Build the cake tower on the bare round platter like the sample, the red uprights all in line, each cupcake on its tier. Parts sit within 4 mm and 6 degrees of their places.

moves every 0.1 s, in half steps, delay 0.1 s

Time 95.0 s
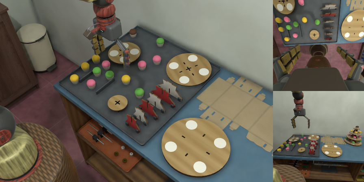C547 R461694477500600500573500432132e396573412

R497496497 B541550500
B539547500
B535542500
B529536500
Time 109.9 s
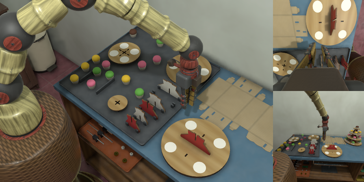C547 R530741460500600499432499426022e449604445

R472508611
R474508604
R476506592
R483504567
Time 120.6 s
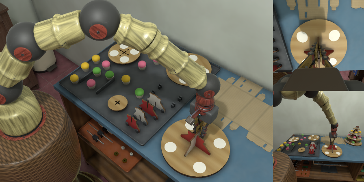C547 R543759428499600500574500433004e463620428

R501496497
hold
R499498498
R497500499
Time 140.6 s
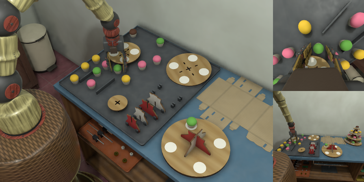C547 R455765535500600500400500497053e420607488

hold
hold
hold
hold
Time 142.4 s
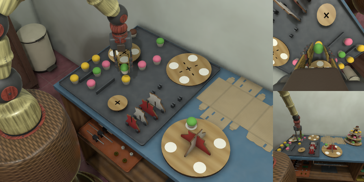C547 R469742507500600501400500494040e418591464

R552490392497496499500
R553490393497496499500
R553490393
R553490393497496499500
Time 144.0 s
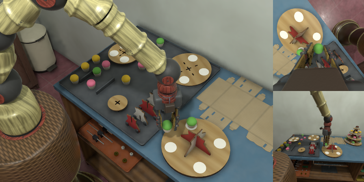C547 R512743424500600501401500485040e440597426

R509588478
R500570494
R498542501
R499516503
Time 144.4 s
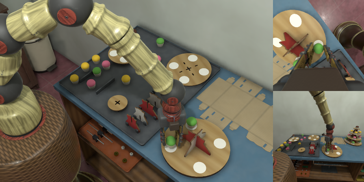C547 R514758421500600500401500485040e448605424

hold
hold
R497498499
hold
hold
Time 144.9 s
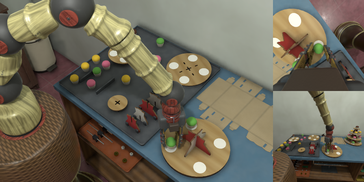C547 R513759421500600500401500485040e449606424

R496496501
R495496504
hold
hold
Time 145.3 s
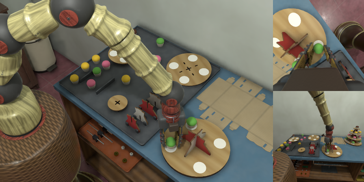C547 R513759422500600500401500485040e448606424

hold
R497500499
R497502499
R497506499
R497508499
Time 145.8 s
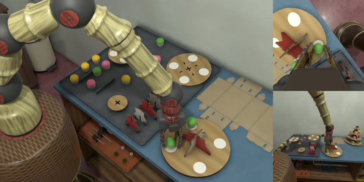C547 R513760421500600500401500485040e449607424

R496508499
R497504499500500500511
hold
hold
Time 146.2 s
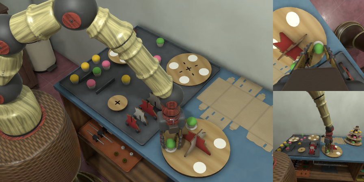C547 R513762421500600500401500485040e450608424

hold
hold
hold
hold
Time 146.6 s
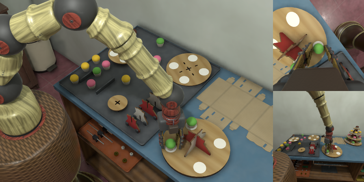C547 R513762421500600500401500485051e450608424

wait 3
R498484501
R496468501
R497440503
R496420508499498498500
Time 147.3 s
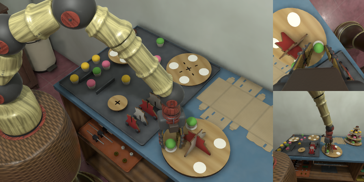C547 R513758421500600500401500485051e447604424

R498410532499490496500
R495418561497480497507
R496446588497472497500
R497476604496468495500
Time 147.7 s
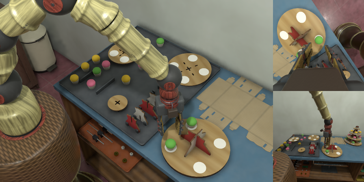C547 R513741430503600498403503476051e437595431

R496500611496466495500
R498506613496466495500
R498506613498466494500
R496506613497464492500
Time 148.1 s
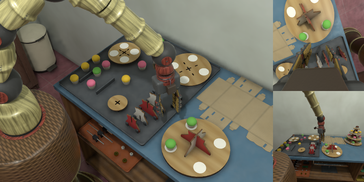C547 R513741453507600496412504453058e436595442

R494504612497464492500
R494506612497466492500
R498506613498466494500
R498506613498466494500
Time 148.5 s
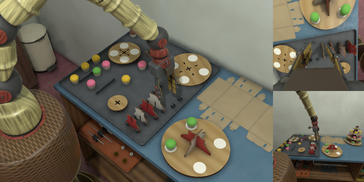C547 R512743476513599495426507433058e436598454

R498504613497464492500
R496504613497464492500
R496504613497466492500
R496504613497466492500
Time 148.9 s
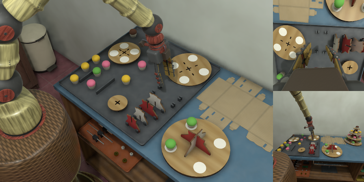C547 R512745500518598496446507416058e435602466

R496506613497466492500
R497506611498464494500
R497506611498464494500
R498504613499466492500
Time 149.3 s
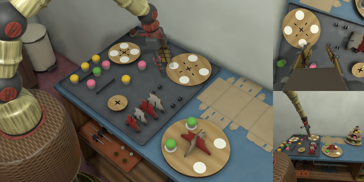C547 R511747523523597499469506405058e435607478

R498504613499466492500
R496504611497466492500
R497504611497464492500
R498504613497464492500
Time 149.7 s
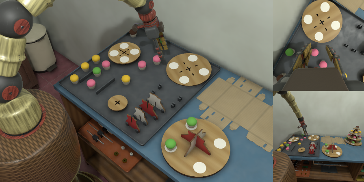C547 R510748547528596502493505400058e433614489

R497506611498466494500
R499506610498466494500
R498504600498468494500
R499502589498472494500
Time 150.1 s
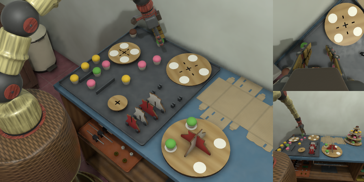C547 R510750571531595507518501402058e433624500

R498500564501478496500
R499500540501486496500
R501498515501494497500
hold
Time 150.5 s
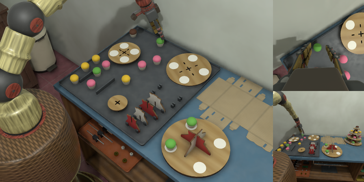C547 R509752583532594510531499405058e433629505

R501494497
hold
hold
hold
R501496496
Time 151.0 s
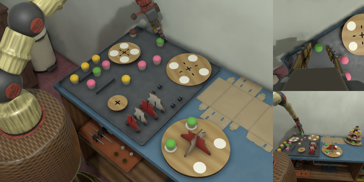C547 R510751584532594510531500405058e433629505

R502496493
hold
hold
hold
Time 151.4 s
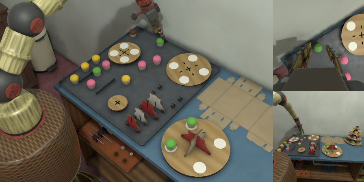C547 R510751583532594510531500405058e433628505

R497506499
R497522499500498500500
R497544499
R497554499
R497550499
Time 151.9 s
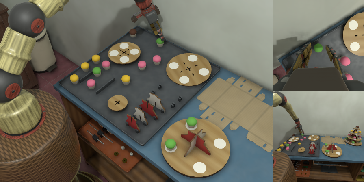C547 R510758583532594510532499405058e434634506

R499530498
R499512496
hold
hold
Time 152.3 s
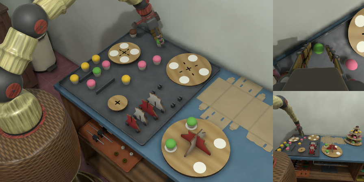C547 R509764584532594510532500405058e435636507

R499498498502500499482
hold
R501496496500500500500
hold
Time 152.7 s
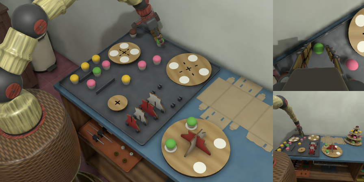C547 R509764584533594511532500405058e435636507

hold
R499496498
hold
R499498498500500500497
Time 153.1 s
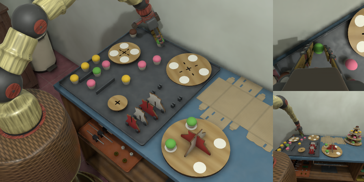C547 R509764584532594511532500405041e435636507

hold
hold
hold
hold
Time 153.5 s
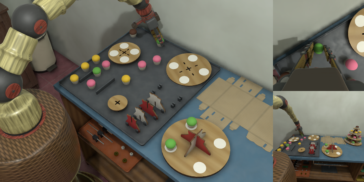C547 R509764584532594511532500405039e435637507

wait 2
R499484496
R500468494
R507448477
R514440453500500500503
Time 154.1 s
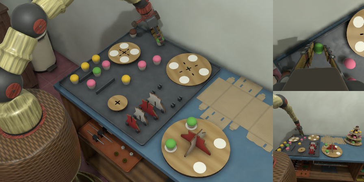C547 R510759582533594511532500405039e434632505

R524456420
R531478399
R534496387
R536496388500500500503
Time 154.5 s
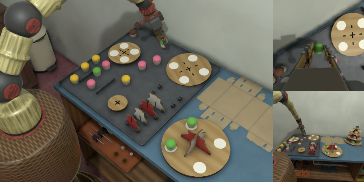C547 R516754564532594511532500405042e437622495

R534494389
R534494389
R534494389
R534496387
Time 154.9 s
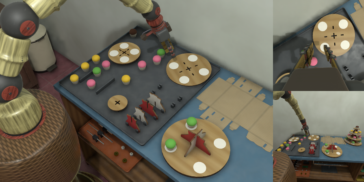C547 R523753541533594511532500405042e440616483

R534494387
R534492389
R532494390
R533496392
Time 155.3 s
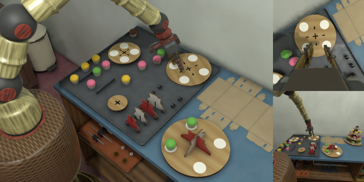C547 R531753518533594512532500405042e444612471

R532496390498500501500
R532496390
R532494390
R532494390500498500500
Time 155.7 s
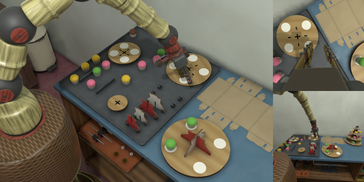C547 R538753496532594511533500405042e449610459

R532492390
R532492390
R533494392
R530496390
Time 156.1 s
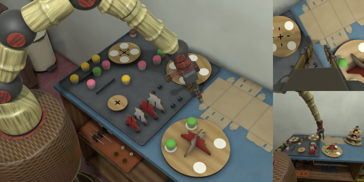C547 R546752473532594512534501406042e452610447

R530496390
R532492390
R532492390
R533494392
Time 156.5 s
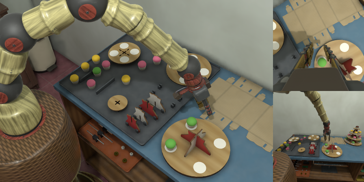C547 R553751450532594512534501406042e456612435

R531496392
R529498393497500499500
R527510404
R521524425
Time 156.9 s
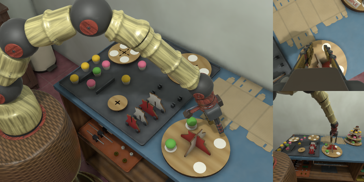C547 R560752429532594512534500406042e459616424

R511532458
R503526484
R497514499
R496502501
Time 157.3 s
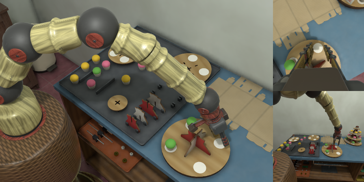C547 R562759423532594511534500406042e462621421

hold
hold
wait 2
R496496501
R495496504
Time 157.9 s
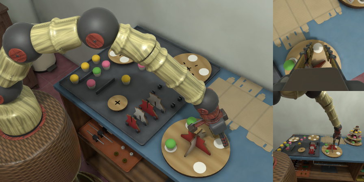C547 R562759423532594511534500406042e462621421

hold
hold
hold
R497482499
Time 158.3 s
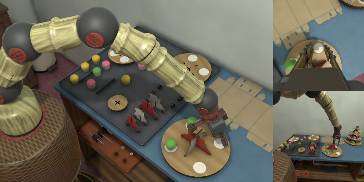C547 R562759424532594511534500406042e462621421

R495470504500500500516
R487466530499500503500
R474476560499498504500
R466482587497498505500
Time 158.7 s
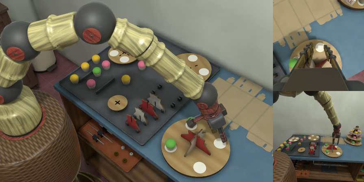C547 R560754429531595511534500406044e460617425

R461488602498498507500
R460492606496498508500
R459492605498498507500
R458494605498498507500
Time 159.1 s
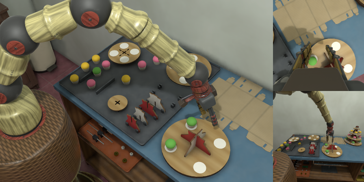C547 R552752451526596509535499406058e457613436

R458492605498498507500
R460490606498498507500
R460490606499498509500
R458494607499498509500
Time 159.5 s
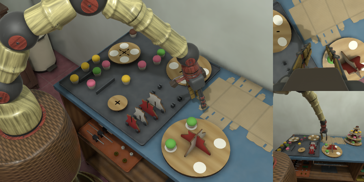C547 R543751473521598507536499407058e454611448

R460494606498498507500
R458492605498498507500
R459490605498498507500
R460492606498498507500
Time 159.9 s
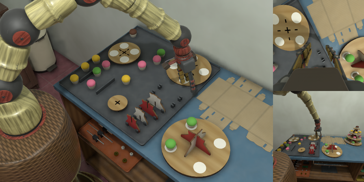C547 R535751495516599505537499407058e451612460

R460492606498498507500
R458494605499498509500
R458492605499498509500
R458492605498498507500
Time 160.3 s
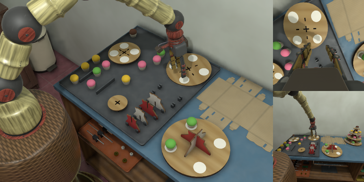C547 R527750517510599503539499408058e448615472

R460492606500498506500
R459492605500498506500
R459492605498498507500
R459492605498498507500
